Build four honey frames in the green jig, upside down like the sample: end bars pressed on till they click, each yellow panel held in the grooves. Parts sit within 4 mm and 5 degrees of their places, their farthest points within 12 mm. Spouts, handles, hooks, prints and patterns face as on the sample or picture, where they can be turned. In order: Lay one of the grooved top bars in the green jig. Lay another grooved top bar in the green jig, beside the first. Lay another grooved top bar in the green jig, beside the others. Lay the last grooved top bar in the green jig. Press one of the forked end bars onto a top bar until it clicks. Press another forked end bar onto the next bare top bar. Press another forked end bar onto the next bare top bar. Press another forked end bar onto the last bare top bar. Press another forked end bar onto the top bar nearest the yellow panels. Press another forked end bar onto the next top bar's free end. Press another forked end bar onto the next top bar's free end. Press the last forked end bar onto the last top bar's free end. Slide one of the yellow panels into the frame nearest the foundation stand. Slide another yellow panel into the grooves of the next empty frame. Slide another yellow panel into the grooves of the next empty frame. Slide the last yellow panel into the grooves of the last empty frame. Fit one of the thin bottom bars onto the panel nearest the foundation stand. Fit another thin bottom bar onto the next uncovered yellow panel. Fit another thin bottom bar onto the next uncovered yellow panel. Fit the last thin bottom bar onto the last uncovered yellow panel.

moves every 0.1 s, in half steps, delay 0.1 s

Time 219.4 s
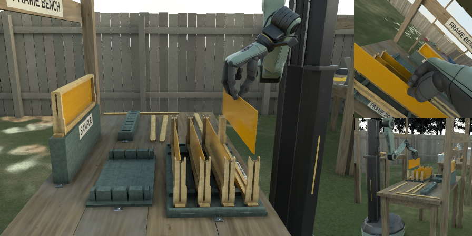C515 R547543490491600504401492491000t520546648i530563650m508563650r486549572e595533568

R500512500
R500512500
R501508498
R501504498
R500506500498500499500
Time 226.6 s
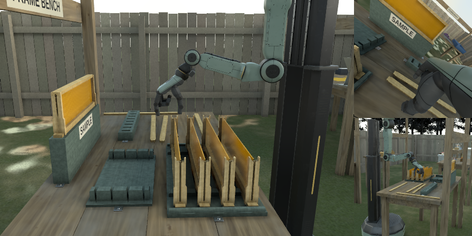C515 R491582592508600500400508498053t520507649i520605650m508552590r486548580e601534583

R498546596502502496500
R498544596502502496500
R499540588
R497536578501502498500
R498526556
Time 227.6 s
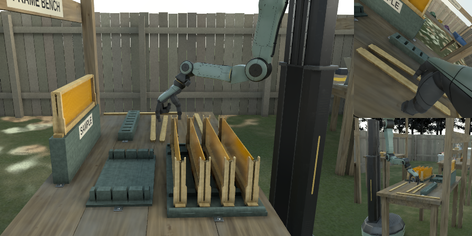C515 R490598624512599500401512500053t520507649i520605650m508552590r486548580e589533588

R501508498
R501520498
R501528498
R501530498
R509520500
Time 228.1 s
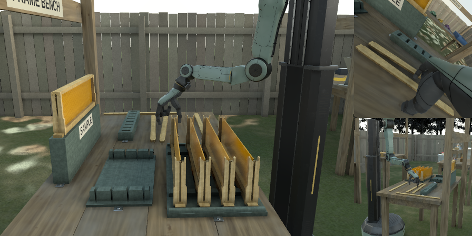C515 R490602624512599500401512500053t520507649i520605650m508552590r486548580e589533588

R517508501
R520500500500502500500
R516494499
R507488499
R500484500
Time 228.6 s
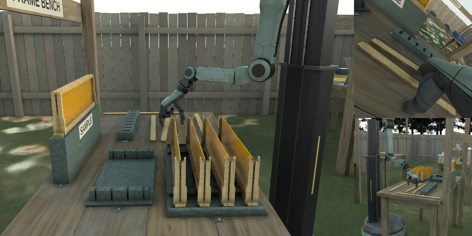C515 R494603624512599500401512501053t520507649i520606650m508552590r486548580e592533586

hold
R498496499
hold
R500500500
R500498500t500503500i500497500
R500488500t500505499i500494497
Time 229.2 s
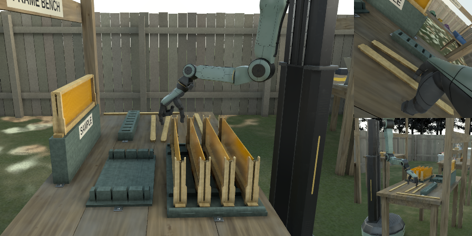C515 R494601624512599500401512501053t520507649i520606650m508552590r486548580e592533586

R497480501t500508493i500491491
R494486504500500504500t501510485i501491486
R488502508499500511500t502510482i502491484
R480522511500502515500t502507487i502492490
R474534512501502518500t501508495i501496496
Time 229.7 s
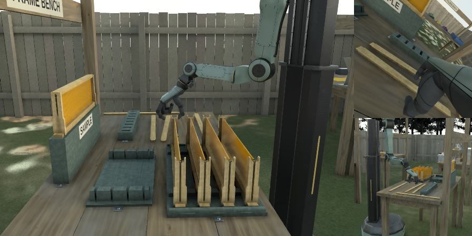C515 R492599625508600500400508501033t521520634i521591635m508552590r486548580e592534586

R480530511501502516500t500504499i500497500
R488520508501502512500i501497500
Ri500497500
Rt500501500
Rt500501499i500498499
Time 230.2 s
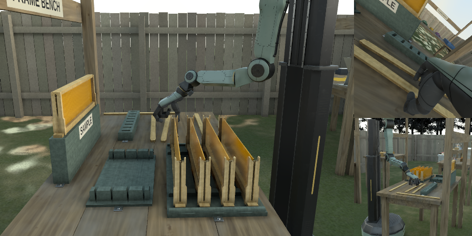C515 R487605627497600500400497503023t522527629i523585631m508552590r486548580e592533587

Rt501504498i501496498m500500497r500500498
Rt500501500i500501500m500500499r501500500
Ri500502501m500500501
Rr500500501
hold
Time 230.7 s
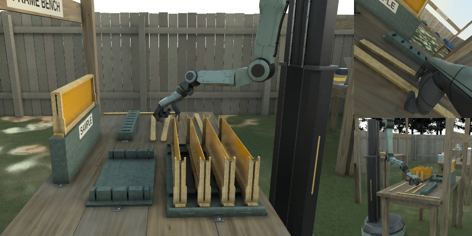C515 R487605627497600500400497503021t522529629i523584631m508553590r487548580e592533587

hold
hold
R498500499
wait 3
R501508498
R501518498
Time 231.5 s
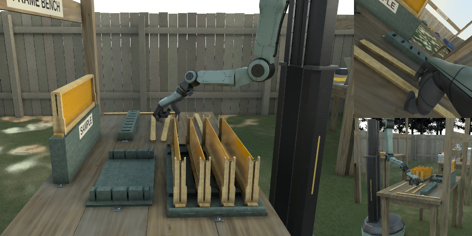C515 R487606627497600500400497503021t522529629i523584631m508553590r487548580e592533587

R500526500
R498528499
R500522500
R500514500
R500506500
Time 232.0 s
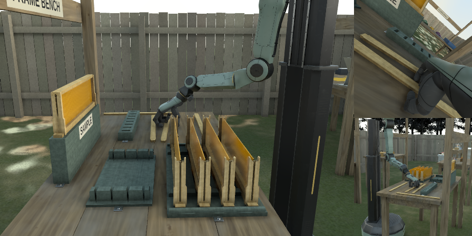C515 R487612627497600500400497503021t522529629i523584631m508553590r487548580e591533587

hold
hold
Rt500503500i500496500
Rt500505500i500495500
Ri500495500
Ri500495500
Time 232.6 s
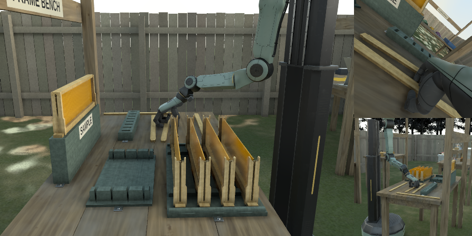C515 R487612627497600500400497503015t522533628i523580630m508553590r487548580e590533588

Ri501495500
Rt500501500i501495500
Rt500503500i500495500
Rt500502500i499500500
Rt500502499i500497499m500500499r500500499
Rt501506498i501494497m500499496r500500496
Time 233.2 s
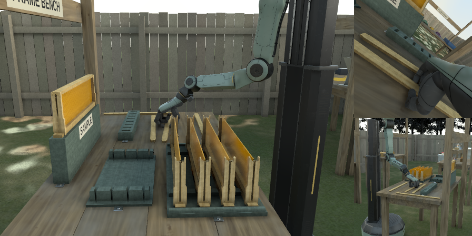C515 R487612627497600500400497503010t522535629i524575631m508553590r487548580e590533588

Rt501509496i502490495
Rt501508497i502491496m500500496r500500496
Rt501509497i502490496m500500496r500500497
Rm500500496r500500497
Rm500500496r500501497
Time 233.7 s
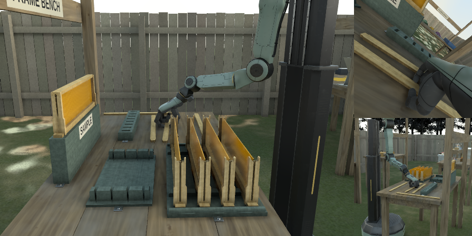C515 R487612627497600500400497503008t522536628i524574630m508552583r487549574e590533588

Rm500500496r500501497
hold
R500496500t501509496m500500497r500501497
R500484500
R498462495m500501498r500501498
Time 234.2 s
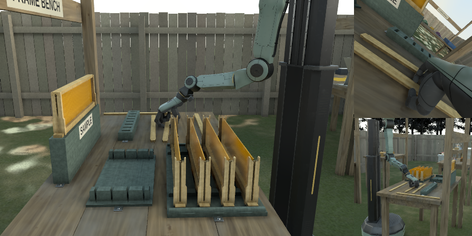C515 R487611627497600500400497503008t522536628i524574630m508552578r487550569e591533587

R497442483
R495434458m500502499r500501499
R494440431498498499500
R489446414
R487450408
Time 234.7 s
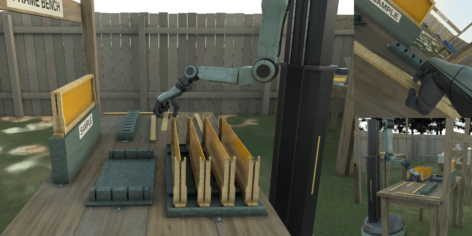C515 R486596615497600500400497502009t522536628i524574631m508554576r487551568e596534584

R488452406499498502500
R489452405
R489452405498498499500
R491454405
R493458404
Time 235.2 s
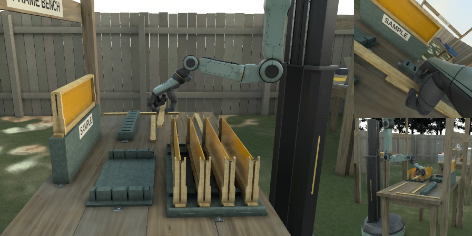C515 R483582589497600501400497501009t522536628i524574631m508554576r487551568e600534583

R495460401498498499500
R499462401
R502466400
R507472398497496501500
R512474398
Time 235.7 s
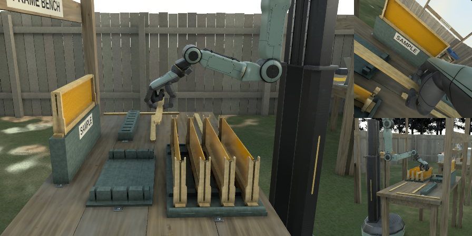C515 R482572561497600500400497500009t522536628i524574631m508554576r487551568e597534583

R514478397500498500500
R517482396
R523488398498498499500
R525490397
R527494398499498497500
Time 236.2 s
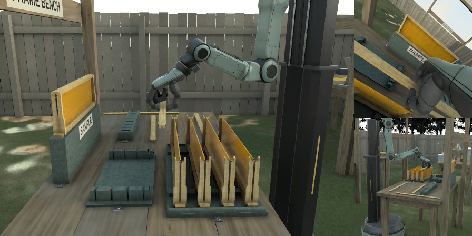C515 R487567532496600500400496498009t522536628i524574631m508554576r487551568e592533580

R529498399499496497500
R533500399
R533500399
R530504406
R527512418498498499500
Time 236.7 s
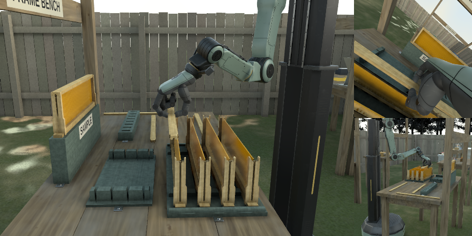C515 R496567503497600501400497497009t522536628i524574631m508554576r487551568e585532571

R519518438
R510522469
R504520491
hold
hold
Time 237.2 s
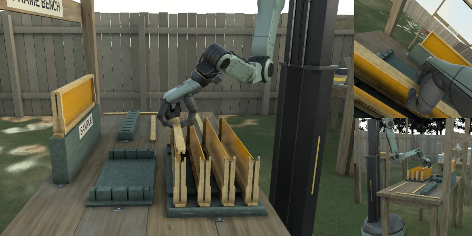C515 R499572492497600500400497496009t522536628i524574631m508554576r487551568e583531565

hold
hold
R500504500
R500510500501500503500
R500514500
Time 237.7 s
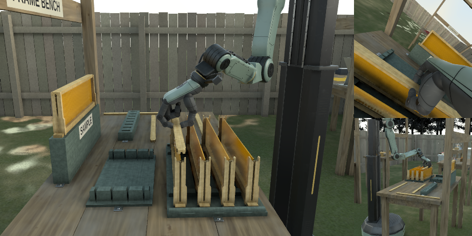C515 R499572492497600500400497496009t522536628i524574631m508554576r487551568e583531565

R500516500499502502500
R499514502
R500512500
hold
hold
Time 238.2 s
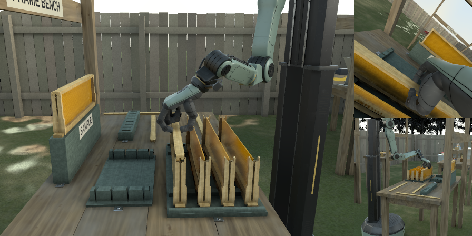C515 R499576492495600500400495497009t522536628i524574631m508554576r487551568e584531565

R502508501t501512495i502487493
R500512500t503520490i504479488m500499501r500500501
R501518503t503526486i505474483
R501520503t504527486r499500500
R501518503m500501499r500500499
